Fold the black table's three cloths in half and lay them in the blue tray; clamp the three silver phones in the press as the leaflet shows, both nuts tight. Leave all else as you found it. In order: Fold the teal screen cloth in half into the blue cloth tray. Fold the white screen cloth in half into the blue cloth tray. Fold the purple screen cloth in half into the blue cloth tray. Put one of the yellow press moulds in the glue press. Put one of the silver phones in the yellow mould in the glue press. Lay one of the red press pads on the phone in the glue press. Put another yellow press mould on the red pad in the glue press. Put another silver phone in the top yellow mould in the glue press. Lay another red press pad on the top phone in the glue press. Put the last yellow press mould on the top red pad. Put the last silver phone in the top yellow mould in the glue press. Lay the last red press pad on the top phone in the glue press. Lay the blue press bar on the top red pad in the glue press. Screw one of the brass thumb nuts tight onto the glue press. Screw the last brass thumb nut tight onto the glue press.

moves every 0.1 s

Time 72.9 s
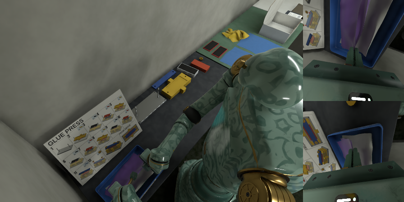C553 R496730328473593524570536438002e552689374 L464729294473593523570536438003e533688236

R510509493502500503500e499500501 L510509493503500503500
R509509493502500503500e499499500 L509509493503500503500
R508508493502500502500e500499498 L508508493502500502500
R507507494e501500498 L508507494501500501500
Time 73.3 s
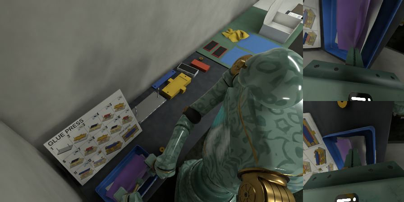C553 R499734325470591527569540440002e551689373 L468733291470592526569540440003e540689231

R505504497e501500499 L505504497
Re501500500
hold
R500500500
R500500500500500501500
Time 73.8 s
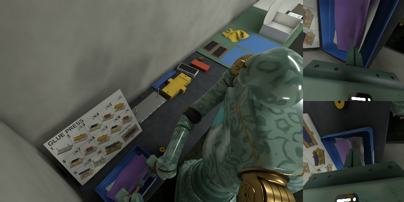C553 R500735324470592527569540440002e552689373 L469733290470591527569540440003e542689230

hold
L500500499
hold
hold
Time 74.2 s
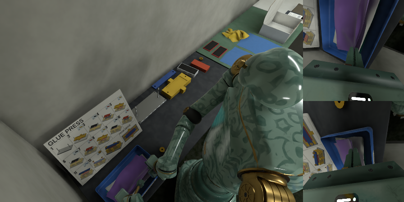C553 R500735324469591526569541440002e552689373 L469734290470591527569540440003e542689230

hold
R501501499500500500510 L502501499500500501510
R503502498500500500511 L503502498
R505501497e498499499 L504501496
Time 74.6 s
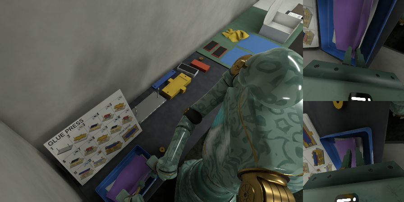C553 R501735324469591527569541440013e552690373 L470734289469591527569541440013e543689229

R506499496e496497500 L506498496
R506497495e497497499 L507497496
R506495495 L506496495
R506493495500500499500 L506493495499500499500
